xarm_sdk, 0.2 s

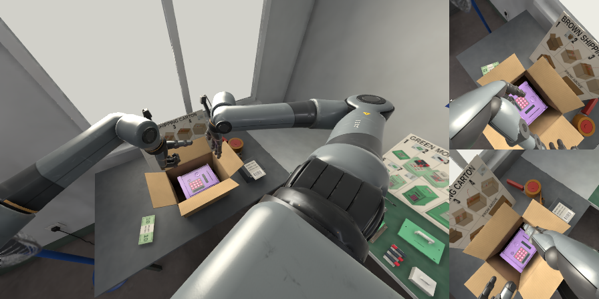R 466 -265 353, 31 74 -60, -2 -63 -78, 28, tips 59 103 74, 33 142 97, 6 153 101, -22 144 97. L 491 -206 354, -9 -79 -60, -31 -55 77, 67, tips 23 9 123, 29 -105 124, 6 -44 76, -13 -40 71. Base. Head -45 48. Camera 106 -56 798, 47 -47 -74, -71 -71 0
right.set_servo_cartesian([466.2, -265.5, 352.6, -127.7, -10.5, -15.1])
right.set_gripper_position(250)
right.move_thumb(58.5, 102.9, 74.4)
right.move_index(33.3, 142.4, 96.9)
right.move_middle(5.6, 152.9, 101.2)
right.move_ring(-21.9, 144.2, 97.3)
left.set_servo_cartesian([490.7, -206.1, 353.9, 128.0, -11.4, -15.5])
left.set_gripper_position(596)
left.move_thumb(22.6, 9.5, 123.1)
left.move_index(28.9, -104.8, 123.9)
left.move_middle(5.6, -43.9, 75.7)
left.move_ring(-13.0, -39.8, 70.7)
base.move(0.0, 0.0, 0.0)
head.move(-44.9, 47.9)

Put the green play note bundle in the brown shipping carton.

right.set_gripper_position(245)
right.move_thumb(58.2, 103.0, 74.4)
right.move_index(33.1, 142.5, 96.8)
right.move_ring(-21.6, 144.0, 97.5)
left.set_servo_cartesian([491.3, -186.5, 353.3, 126.9, -8.9, -10.8])
left.set_gripper_position(539)
left.move_thumb(17.0, 4.7, 123.7)
left.move_index(28.4, -99.2, 124.9)
left.move_middle(5.6, -44.0, 76.0)
left.move_ring(-13.0, -40.2, 67.2)
